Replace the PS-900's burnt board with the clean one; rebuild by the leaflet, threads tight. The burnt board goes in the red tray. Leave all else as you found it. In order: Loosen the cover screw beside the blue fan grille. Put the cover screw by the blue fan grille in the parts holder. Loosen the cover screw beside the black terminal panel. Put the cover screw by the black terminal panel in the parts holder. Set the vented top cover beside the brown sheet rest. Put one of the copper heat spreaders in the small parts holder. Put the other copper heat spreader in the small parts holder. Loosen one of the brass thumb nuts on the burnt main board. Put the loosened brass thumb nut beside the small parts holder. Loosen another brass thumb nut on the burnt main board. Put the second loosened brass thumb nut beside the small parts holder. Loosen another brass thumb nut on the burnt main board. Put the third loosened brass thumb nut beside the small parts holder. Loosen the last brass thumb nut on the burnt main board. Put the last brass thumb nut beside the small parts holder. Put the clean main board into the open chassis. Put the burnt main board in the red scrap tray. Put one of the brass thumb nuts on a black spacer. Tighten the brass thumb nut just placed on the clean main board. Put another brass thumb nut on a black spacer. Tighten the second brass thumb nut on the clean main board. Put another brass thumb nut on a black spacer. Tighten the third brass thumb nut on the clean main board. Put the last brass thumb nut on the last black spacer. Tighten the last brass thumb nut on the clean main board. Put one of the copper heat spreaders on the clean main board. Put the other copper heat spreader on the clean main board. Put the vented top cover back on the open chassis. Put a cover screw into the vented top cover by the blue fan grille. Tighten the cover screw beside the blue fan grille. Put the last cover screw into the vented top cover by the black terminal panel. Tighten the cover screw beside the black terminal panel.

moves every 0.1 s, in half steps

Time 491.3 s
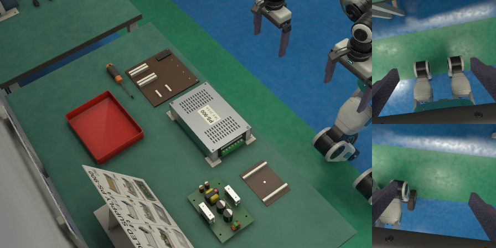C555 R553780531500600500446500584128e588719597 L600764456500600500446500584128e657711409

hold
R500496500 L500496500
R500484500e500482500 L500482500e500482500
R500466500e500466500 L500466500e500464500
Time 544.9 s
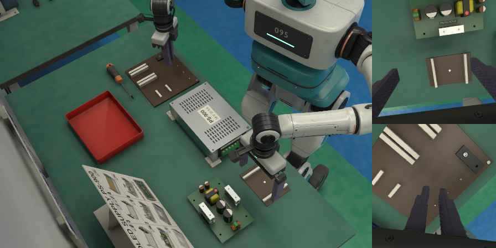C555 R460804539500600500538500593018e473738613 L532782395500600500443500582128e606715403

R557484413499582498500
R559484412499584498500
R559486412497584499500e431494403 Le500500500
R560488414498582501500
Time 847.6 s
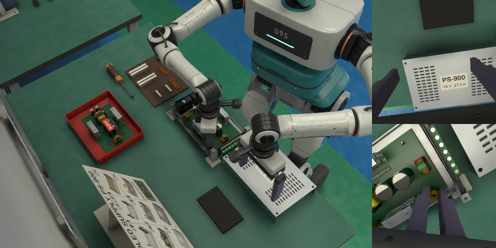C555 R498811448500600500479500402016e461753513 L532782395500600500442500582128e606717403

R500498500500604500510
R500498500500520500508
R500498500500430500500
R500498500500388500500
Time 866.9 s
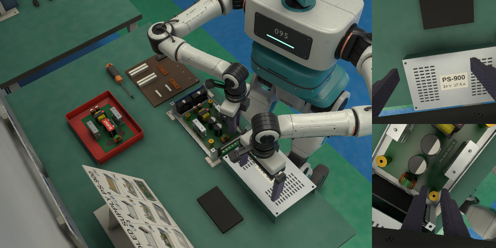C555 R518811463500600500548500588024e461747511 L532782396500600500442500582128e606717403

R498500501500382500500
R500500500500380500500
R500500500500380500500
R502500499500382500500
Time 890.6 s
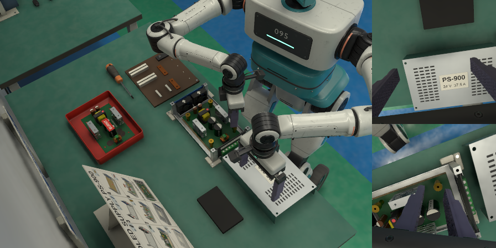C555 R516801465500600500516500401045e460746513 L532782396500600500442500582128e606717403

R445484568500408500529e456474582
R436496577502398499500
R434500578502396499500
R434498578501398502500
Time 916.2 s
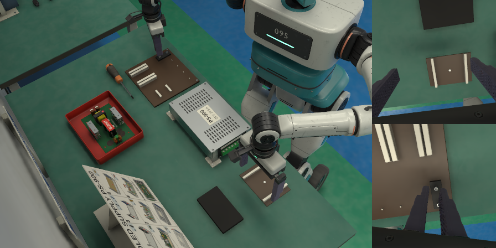C555 R448810557500600499471501596018e486729621 L532782396500600500443500582128e606717403

R499508503
hold
hold
R500510500
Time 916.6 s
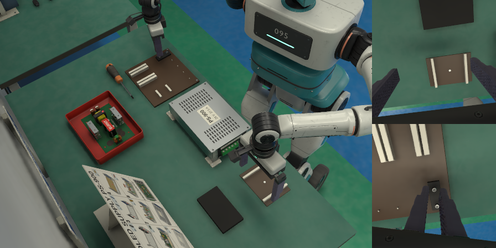C555 R448811558500600500471500596018e486729621 L532782396500600500443500582128e606717403

R500522500
R500526500
R499522498
R500512500
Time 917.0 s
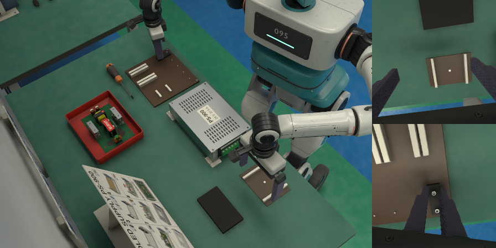C555 R448816558500600500471500596018e485729620 L532782396500600500443500582128e606717403

R500504500
hold
R500500500500500500482
hold
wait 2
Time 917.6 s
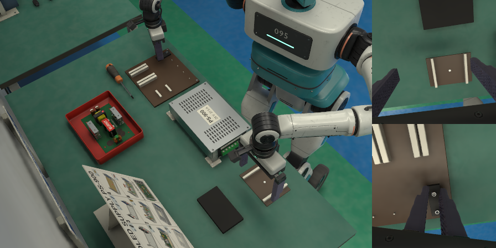C555 R448816558500600500471500596017e485729620 L532782396500600500443500582128e606717403

hold
hold
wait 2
R500488500
R501474497
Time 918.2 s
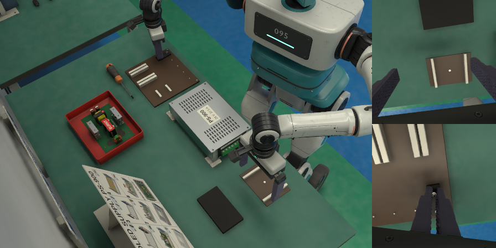C555 R448815558500600500471500596008e485729620 L532782396500600500443500582128e606717403

R502456490500490500500
R504444476500478500500e492512497
R512452445500466500500
R518470415500458500500
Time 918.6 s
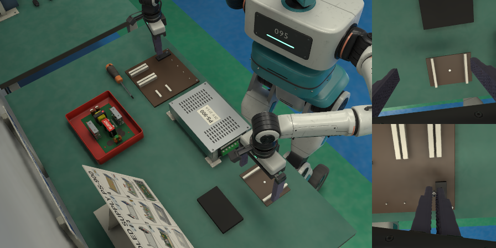C555 R449805552500600500457500590008e482731619 L532782396500600500443500582128e606717403

R520482402500454500500
R520486398500454500500
R522486397500454500500
R522486397500452500500
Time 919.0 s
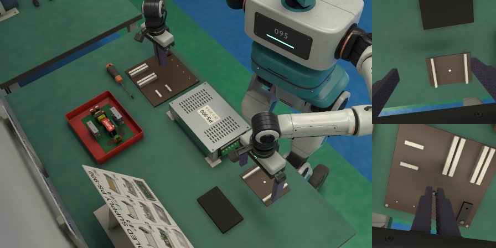C555 R455801530500600501428499570008e465738604 L532782396500600500443500582128e606717403

R520486398499452498500
R520488398497454499500
R521488400498456501500e452518396
R520488402498456501500e462512394
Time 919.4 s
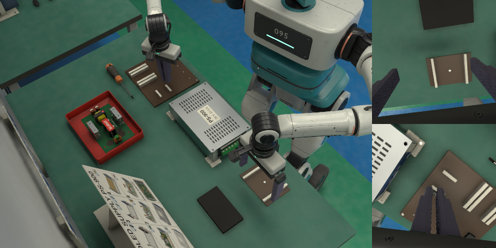C555 R460798508500600500408500540008e452744581 L532782396500600500443500582128e606717403

R519490410500458500500e472512400
R516496420500464500500e481508418
R512500436498474501500e490504431
R511502452498482501500
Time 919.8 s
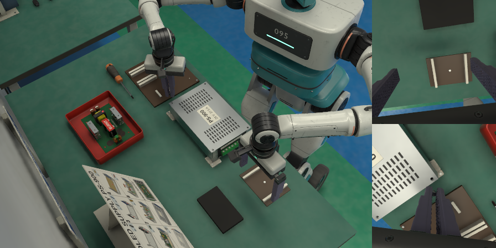C555 R463797492500600501401500516008e448746561 L532782396500600500443500582128e606717403

R507502474498490501500
hold
hold
hold
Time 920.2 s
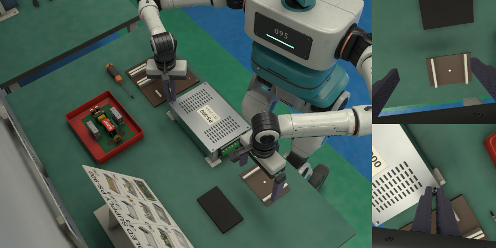C555 R464797487500600500400500510008e448747558 L532782396500600500443500582128e606717403

R497504499
R496510500
R496512500
R498512501
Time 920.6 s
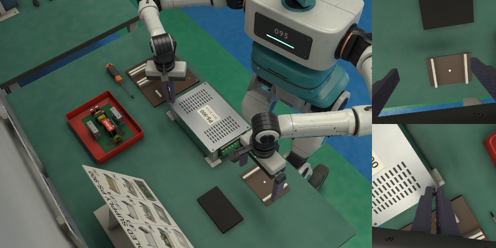C555 R464799487500600500401500510008e448747559 L532782396500600500443500582128e606717403

R500510500
R502510499
R502510499
R500510500
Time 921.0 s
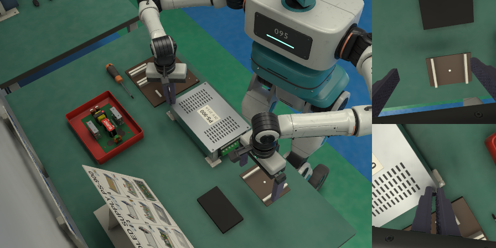C555 R464801487500600500401500510008e448748559 L532782396500600500443500582128e606717403

hold
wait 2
R498504501
R497502499
hold
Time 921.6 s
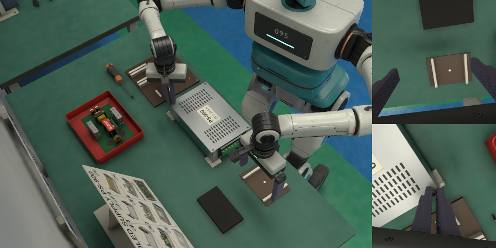C555 R464801487500600500400500510008e448748559 L532782396500600500443500582128e606717403

R501502497
R502502499
R503502501
hold
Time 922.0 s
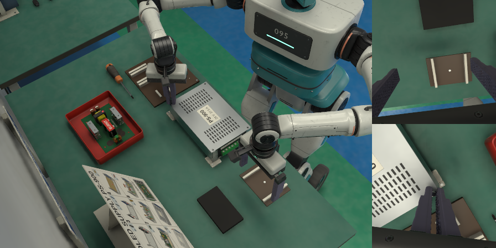C555 R464801487499600500400499510008e448748559 L532782396500600500443500582128e606717403

R502502504
R500502504
R497500504
R495498503
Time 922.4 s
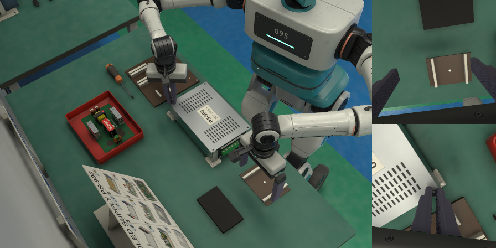C555 R464801487500600500400500510008e448748559 L532782396500600500443500582128e606717403

R494500501
R495500498
R496500497
hold
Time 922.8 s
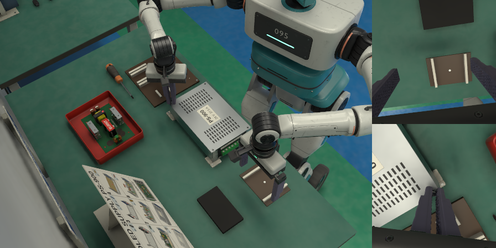C555 R464801487500600500400500510008e448748559 L532782396500600500443500582128e606717403

R498500496
R501500497
R502498499
R503498501
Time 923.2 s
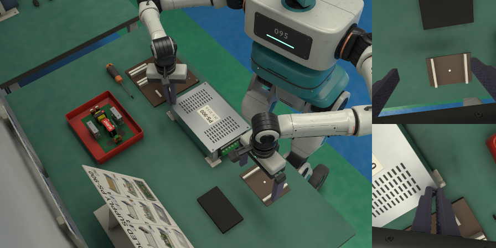C555 R464801487500600500400500510008e448748559 L532782396500600500443500582128e606717403

R502500504
R498500505
R496500504
R495500503
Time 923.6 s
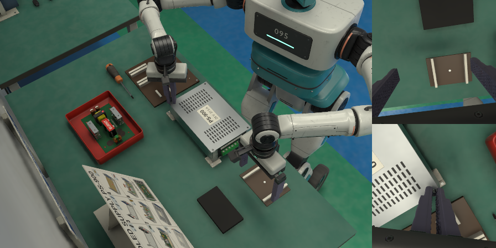C555 R464801487500600500400500510008e448748560 L532782396500600500443500582128e606717403

R493502499
R494502496
R496502496
R499502498
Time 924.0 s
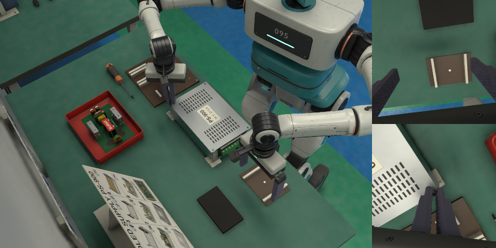C555 R464801487500600500400500510008e448748559 L532782396500600500443500582128e606717403

R502502499
R503504501
R502506499
hold
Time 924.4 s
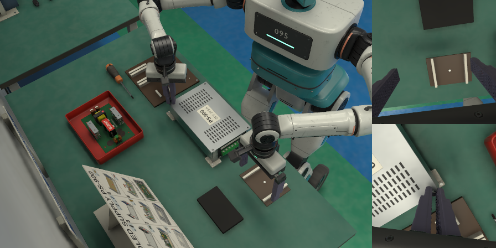C555 R464801487499600500401499510008e448748559 L532782396500600500443500582128e606717403

hold
R504504500
R507502501
R504502503
R499500503
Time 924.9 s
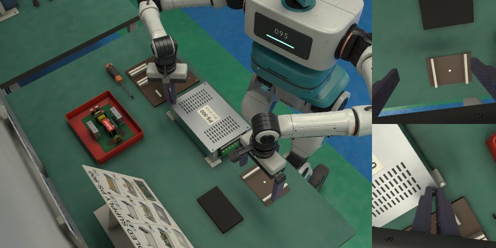C555 R464801487499600500401499510008e448748559 L532782396500600500443500582128e606717403

R497500504
R495500503
R492500502
R493500499
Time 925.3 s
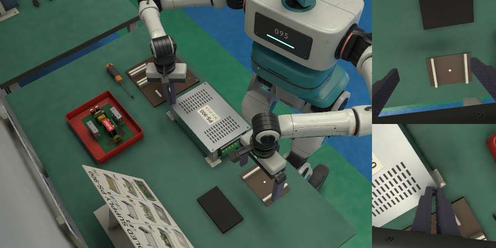C555 R464801487501600499400501510008e448748560 L532782395500600500443500582128e606717403

R494500496
R496500496
R500500496
R503500496
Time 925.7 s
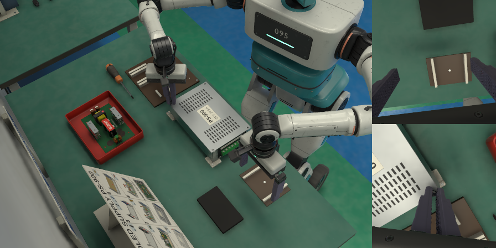C555 R464801487500600501401500510008e448748558 L532782396500600500443500582128e606717403

R504500498
R504498503
R503498505
R498500505
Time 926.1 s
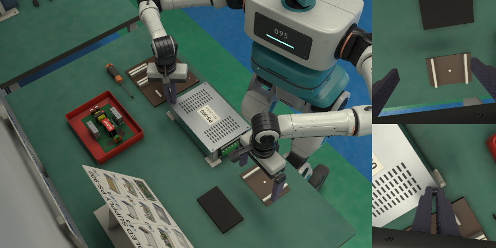C555 R464801487499600500401499510008e448748559 L532782396500600500443500582128e606717403

R496500504
R493500504
R493502499
R492502497
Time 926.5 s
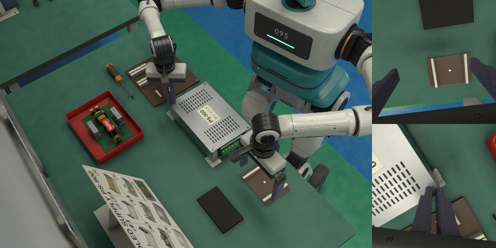C555 R464801487500600500400500510008e448748560 L532782396500600500443500582128e606717403

R496502496
R499502494
R502502495
R504502496
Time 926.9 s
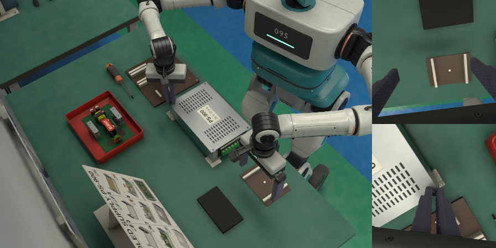C555 R464801487500600501401500510008e448748558 L532782396500600500443500582128e606717403

R506502499
R506502504
R502502504
R495502503
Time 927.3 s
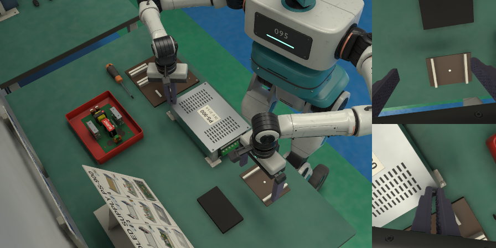C555 R464801487500600500400500510008e448748559 L532782396500600500443500582128e606717403

R494504501
R497504499
hold
R498502501
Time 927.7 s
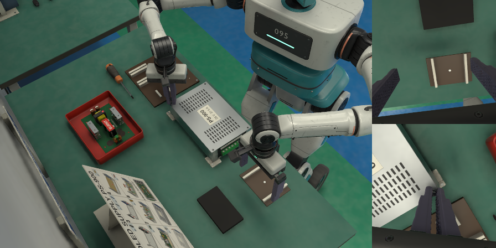C555 R464802487500600500400500510008e448749559 L532782396500600500443500582128e606717403

hold
hold
R498504501
R498508501500508500500
R498506501500548500500
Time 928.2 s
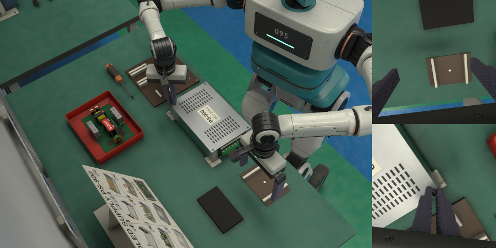C555 R464803487501600500401501517008e448749559 L532782396500600500443500582128e606717403

R496502502501592502500
R496502502501612502500
R496502502503618501500
R496500502502618499500
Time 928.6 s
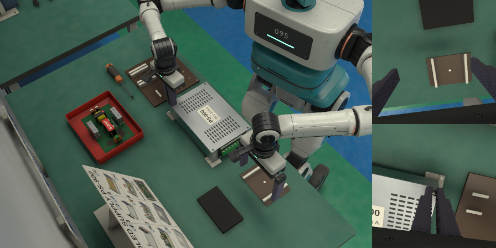C555 R464803487500600500446500584008e448750559 L532782396500600500443500582128e606717403

R496500502500618500500
R496500502501618502500e499496503
R496500502501618502500
R496500502501616502500
